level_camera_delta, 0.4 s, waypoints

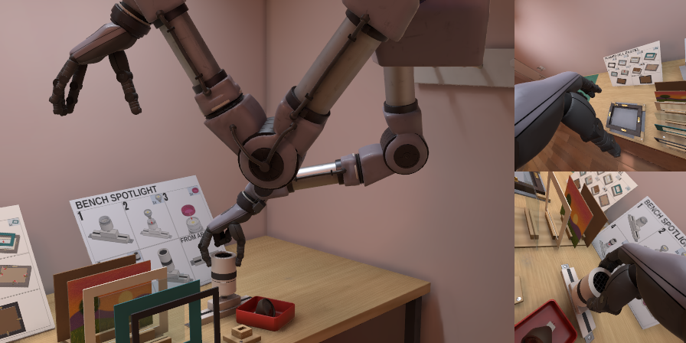R -82 500 1520, 0 100 -1, -99 0 12, 51, tips 15 14 124, 23 80 125, 5 80 125, -12 41 57, -27 39 52. L -256 99 1099, 0 100 0, 99 0 -13, 96, tips 15 12 123, 26 -105 124, 5 -106 125, -16 -106 122, -40 -102 103. Base. Camera 632, 0 19 98, 100 1 0

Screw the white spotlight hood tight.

R501500500501596499485t503531493i499482497m500482496r500500500l500501499 L500500500 B500500500
